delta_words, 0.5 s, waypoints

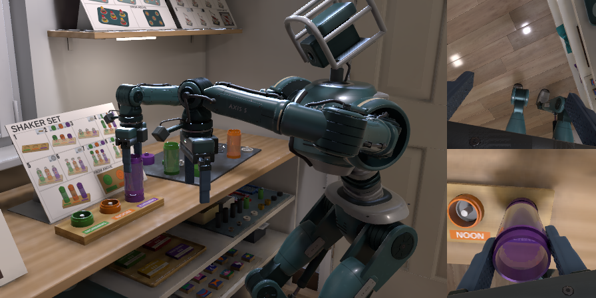R -264 423 1268, 0 100 0, 27 0 96, 57. L -55 359 925, 0 100 0, -33 0 95, 110. Base. Camera 558, 0 28 96, 100 -1 0

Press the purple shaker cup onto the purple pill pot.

R down 8 away 1 close 10 L right 0 B500500500
